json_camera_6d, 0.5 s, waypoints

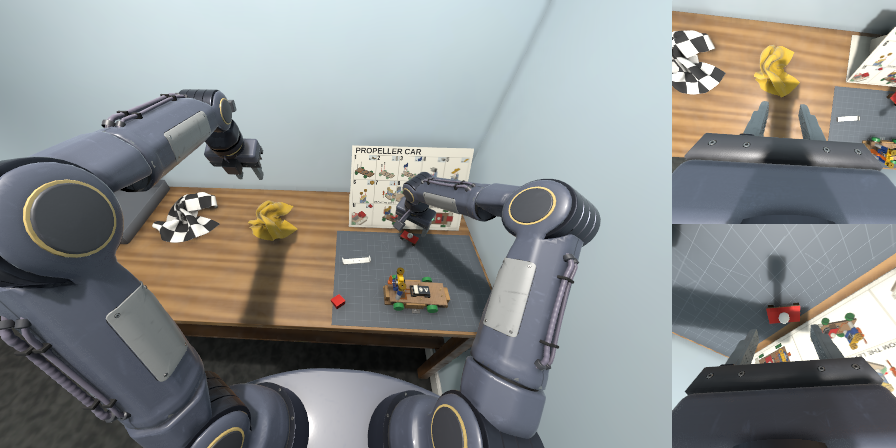R 263 11 850, 18 48 86, -78 -46 42, 75. L -225 -130 647, 2 30 95, 100 3 -3, 43. Base. Camera 728, 0 -67 -75
{"right": {"position": [0.263, 0.011, 0.850], "rotation": [-0.598, 0.748, -0.289, -0.781, -0.462, 0.420], "gripper": 0.075}, "left": {"position": [-0.225, -0.130, 0.647], "rotation": [0.042, -0.952, 0.303, 0.999, 0.034, -0.032], "gripper": 0.043}, "base": [0.000, 0.000, 0.000]}

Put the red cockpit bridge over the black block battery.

{"right": {"position": [0.270, 0.049, 0.906], "rotation": [-0.597, 0.755, -0.272, -0.780, -0.466, 0.418], "gripper": 0.075}, "left": {"position": [-0.225, -0.130, 0.647], "rotation": [0.041, -0.952, 0.304, 0.999, 0.033, -0.032], "gripper": 0.043}, "base": [0.000, 0.000, 0.000]}
